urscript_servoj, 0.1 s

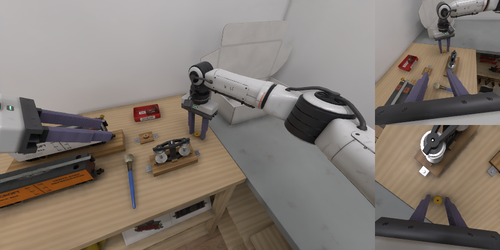R joints 85 8 -86 53 -96 90 -95, 585 -67 16, -1 0 -100, 64 77 0, 46. L joints 35 83 -18 132 -80 56 -3, 433 205 197, 50 -58 -64, -75 -66 1, 56. Torso joints 296. Base. Camera 154 -4 452, 75 -4 -67, -5 -100 0
servoj([1.4888, 0.1363, -1.4973, 0.9170, -1.6690, 1.5761, -1.6661]) # right
rq_move(163) # right
servoj([0.6072, 1.4532, -0.3151, 2.3062, -1.3975, 0.9799, -0.0469]) # left
rq_move(143) # left
set_torso([0.296])
set_base([0.000, 0.000, 0.0000])

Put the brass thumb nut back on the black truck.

rq_move(243) # right
set_base([0.000, 0.000, -0.0001])
